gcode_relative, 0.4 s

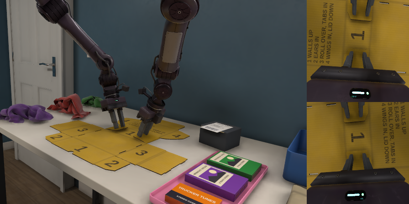R 498 16 24, 0 39 -92, 100 1 0, 28. L 497 153 25, 0 -39 -92, -100 0 0, 28. Base. Camera -201 -568 330, 78 60 -19, 62 -78 6

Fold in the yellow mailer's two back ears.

T1 G91 G1 X-5.6 Y-4.3 Z54.9 A-1.4 B0.1 C0.1 S28.3
T2 G91 G1 X-6.2 Y4.3 Z54.8 A1.3 B-0.1 C0.0 S28.3
